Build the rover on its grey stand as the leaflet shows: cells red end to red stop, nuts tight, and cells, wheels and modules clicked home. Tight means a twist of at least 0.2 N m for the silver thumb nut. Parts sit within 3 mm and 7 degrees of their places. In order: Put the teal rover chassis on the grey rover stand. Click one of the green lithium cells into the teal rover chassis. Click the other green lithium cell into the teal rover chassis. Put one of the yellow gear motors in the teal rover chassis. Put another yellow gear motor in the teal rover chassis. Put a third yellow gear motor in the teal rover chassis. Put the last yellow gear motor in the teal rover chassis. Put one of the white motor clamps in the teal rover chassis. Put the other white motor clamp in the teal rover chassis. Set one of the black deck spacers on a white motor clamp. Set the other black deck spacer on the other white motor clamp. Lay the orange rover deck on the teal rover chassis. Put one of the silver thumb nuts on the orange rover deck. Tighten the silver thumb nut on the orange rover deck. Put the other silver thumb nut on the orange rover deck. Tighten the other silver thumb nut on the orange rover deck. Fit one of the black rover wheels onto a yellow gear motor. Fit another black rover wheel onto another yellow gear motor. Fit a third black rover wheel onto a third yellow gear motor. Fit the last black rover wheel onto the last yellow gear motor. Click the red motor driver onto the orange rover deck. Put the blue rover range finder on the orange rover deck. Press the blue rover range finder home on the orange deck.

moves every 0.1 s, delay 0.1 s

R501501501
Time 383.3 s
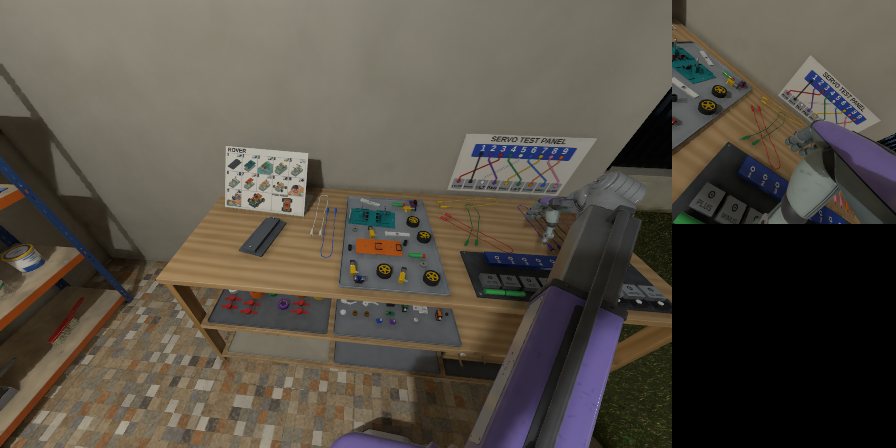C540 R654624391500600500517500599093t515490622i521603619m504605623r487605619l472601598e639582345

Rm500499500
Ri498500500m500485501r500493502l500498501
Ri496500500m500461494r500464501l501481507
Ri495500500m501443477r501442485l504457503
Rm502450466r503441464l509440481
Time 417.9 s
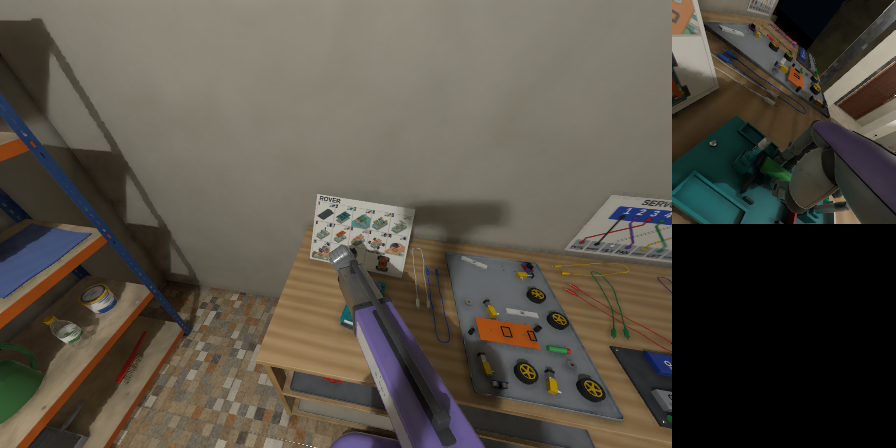C541 R528705380500600500591500460012t514534622i524561622m506561622r492529564l483531556e508649363

R500499499
R500499499501500500500i498489497
hold
hold
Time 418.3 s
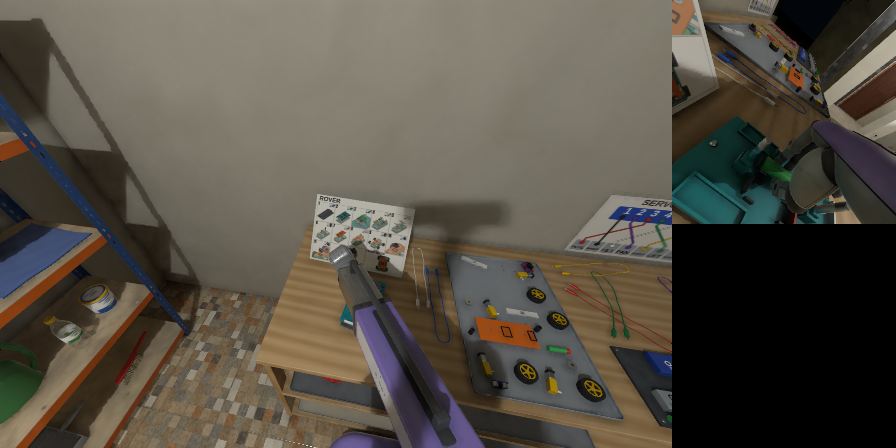C541 R528705380500600500592500460013t514534622i523561623m505561623r492529564l483531556e508648362

hold
Rt503524490i499488497
R500501498t504526488i498486496m500485493
R500503498t504527488
R500505499t503525489i498488496m500486493
R500506499t503524490m500486494
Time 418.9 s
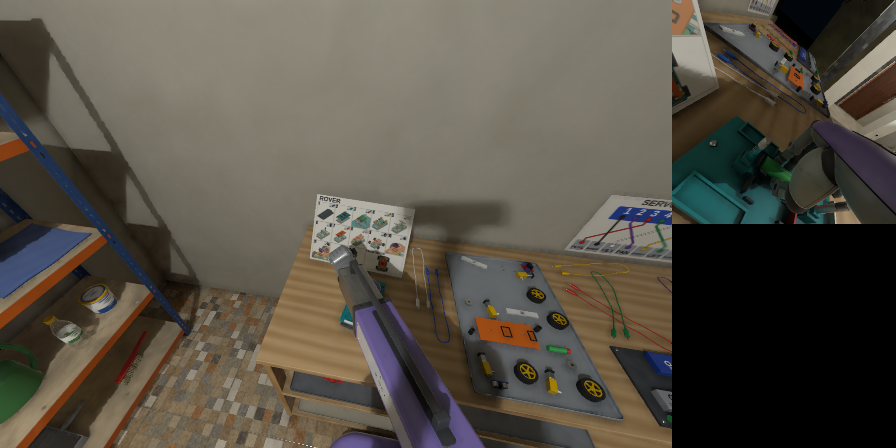C541 R528705380500600500592500460012t514534622i523561623m506561622r492529564l483531556e508649362

R500507499t503523491i498488497m500487494
R500507499t503525489i498487496m499486493
R500505499t503526488i498486496m498485493
R500505499t502523490i498488496m499486493
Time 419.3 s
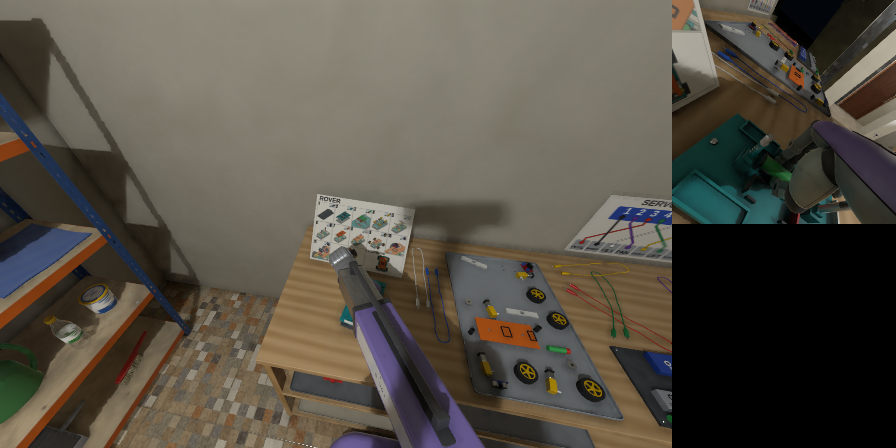C541 R528706380500600500591500460012t515534622i524561623m506561622r492529564l483531556e508650363

R500505499500500500500t503525489i498487496
hold
Rt503526489i498485496m498484493
hold
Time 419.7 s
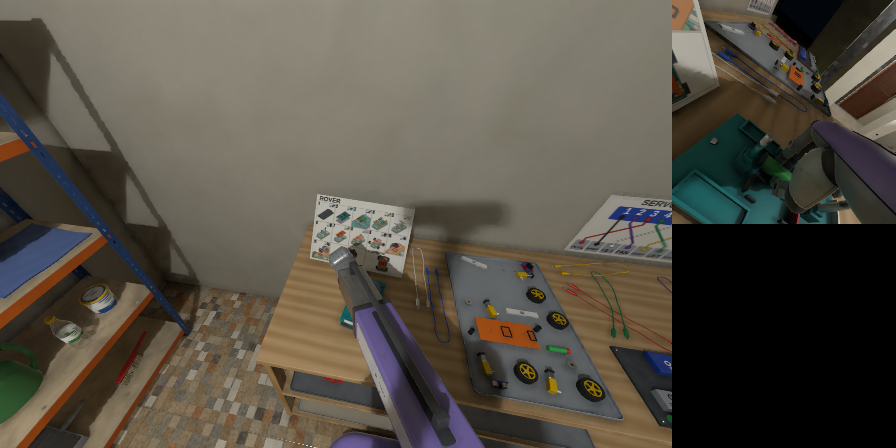C541 R528706380500600501591500459012t515534622i524562623m506562622r492529564l483531556e508650363

R501503499
R500500499t503524489i498487496m500486493
R500499499t501512496i499494499m501493498
Rt500501500i500501500m500501500r500499500
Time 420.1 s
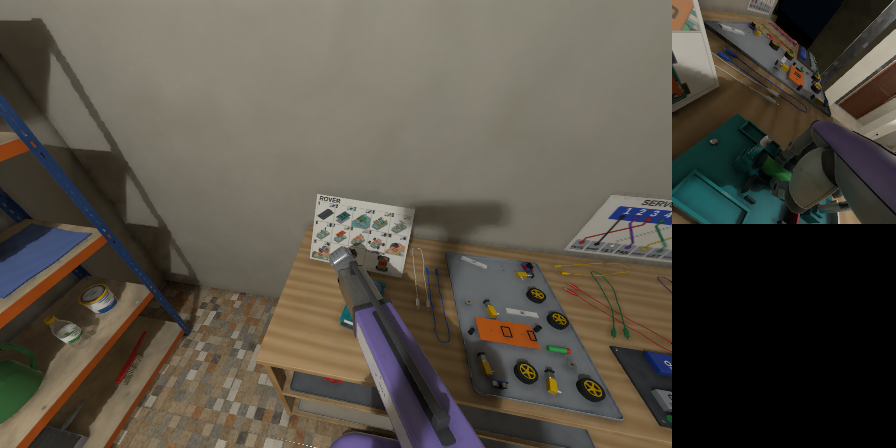C541 R528706380500600500591500460013t515533622i524561623m506562623r492529564l483531556e508650363

Rt500500499r500500499
Rt500500499i500501500m499501499r500501500
Rt500500499i500501500r500501500
Rt500499500i500502500m500501500
Rt500496500i500505500m500504500
Ri500505500r500500499
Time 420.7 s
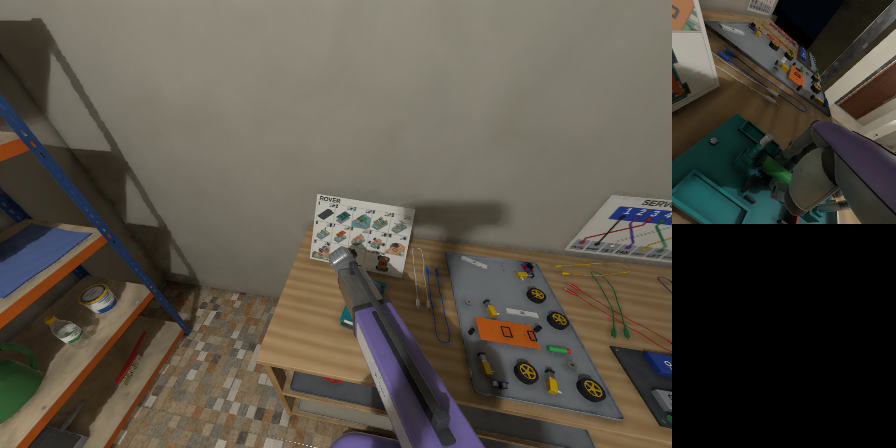C541 R528706379500600500591500460018t515531621i524564623m505564622r492529565l483531557e508650362

Ri500505500m500502500
Ri500503499m500499500
hold
Rt500499500i501502499m500501500r500500501
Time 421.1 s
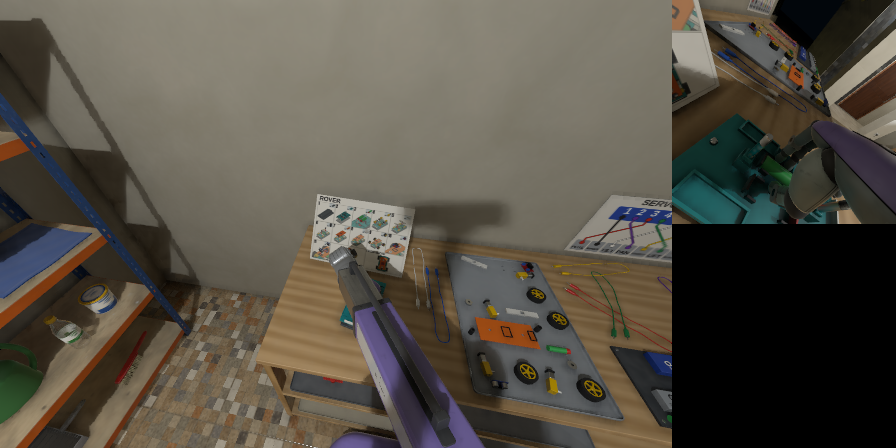C541 R528706379500600500591500460024t515528621i523568623m505566622r493529565l483531557e508650362

R501492499t500496500i500504500m501504500r499501504l500500502
R501480499i500503500m501504500r499501506l500500509
R506465498500504500500i500501501l500500506
R513455495500509500500r500500503l500501509
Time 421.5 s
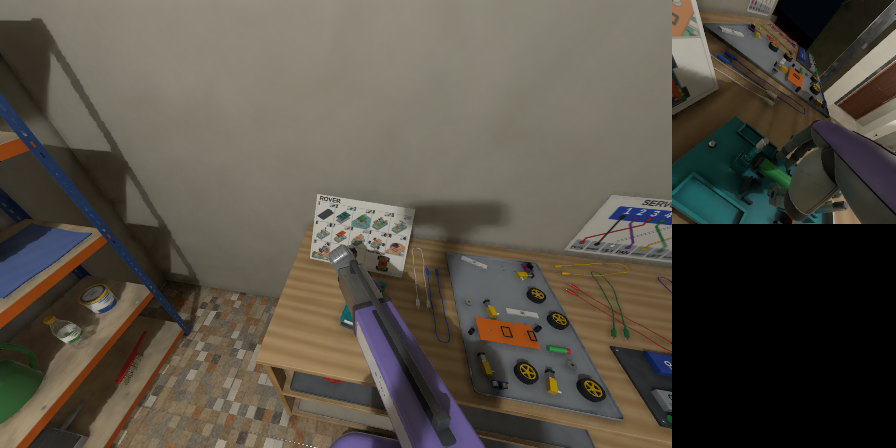C541 R528701379500600500591500459031t515525621i524572622m506570622r492530570l483531562e508644362

R530460491500514500500m501501500r500501503
R549476486500516500500r500501503l500501506
R563490482500517500500r499501503l500501502
R567497481500516499500r499500502l500501502
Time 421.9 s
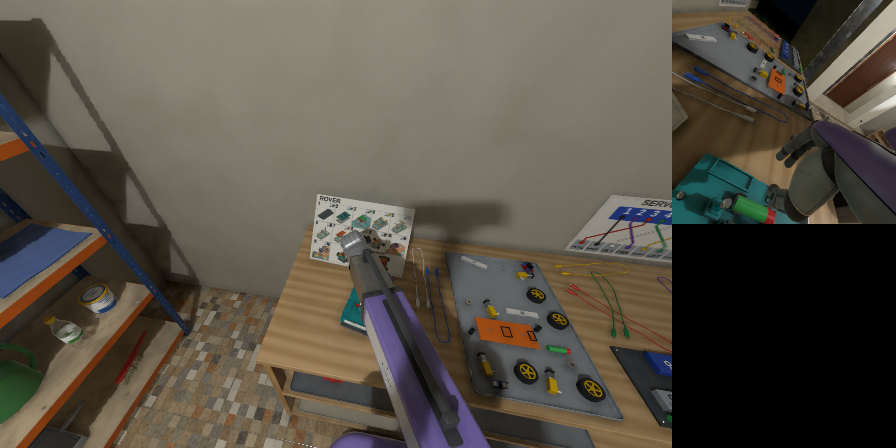C541 R543688375499600500582501443032t515524621i524571623m507571622r492531575l482531568e525634362

R568500481500516499500r500500502l500501502
R568502481500516499500
R567503480500515499500r500500501
R567503481500515499500
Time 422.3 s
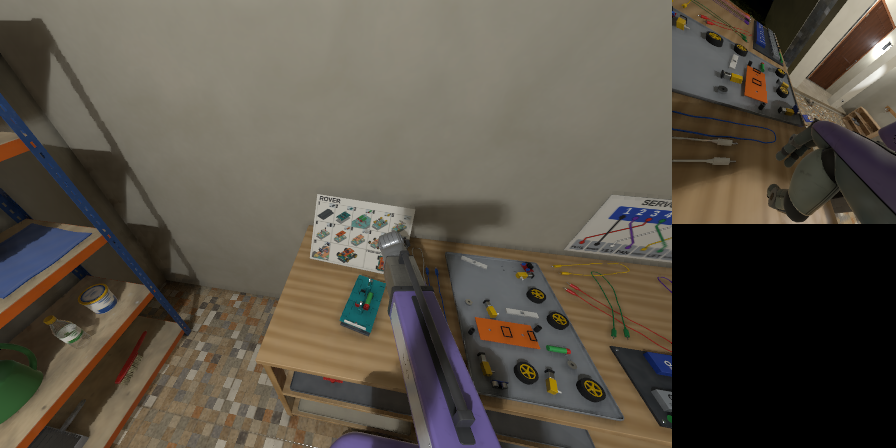C541 R569688367500600501567501426032t515524621i524571623m507571622r492532578l482532570e550635358

R567503481500515499500
R567504481500515499500
R567504481500515499500
R568504481500515499500
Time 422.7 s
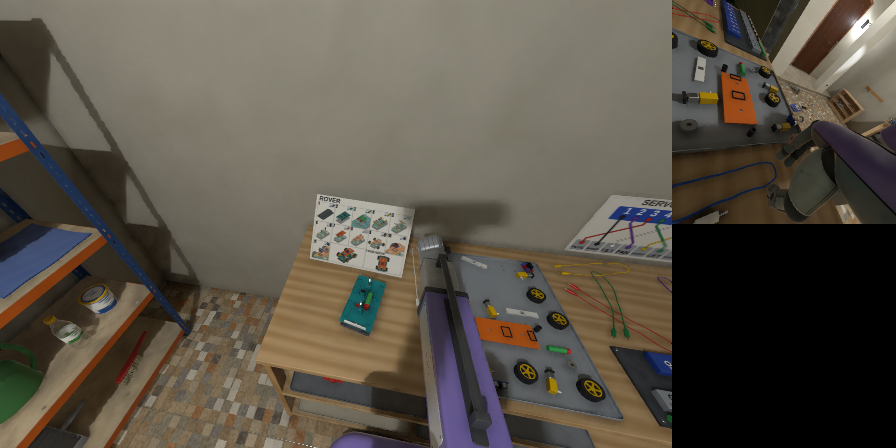C541 R595690359500600501550501413032t515524621i524571623m507571622r491531578l482532570e575636356

R567504481500515499500
R567504481500515499500
R568503481500515499500
R568503481500514499500
